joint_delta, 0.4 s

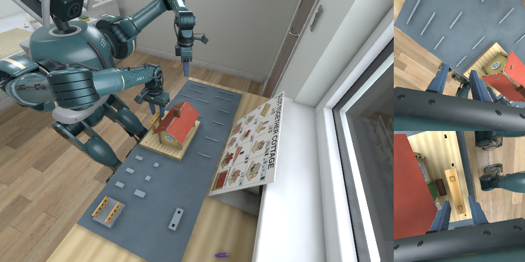R joints 112 8 -111 107 108 -68 1, 350 27 105, -1 0 -100, -100 0 1, 36. L joints 131 51 -117 112 -65 87 83, 404 223 231, 2 -1 -100, 47 -88 2, 42. Torso joints 298. Base. Camera 710 -463 679, -21 62 -76, 93 37 5

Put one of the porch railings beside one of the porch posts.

R526555521529522468475488 L500499500500500500500500 B500500500
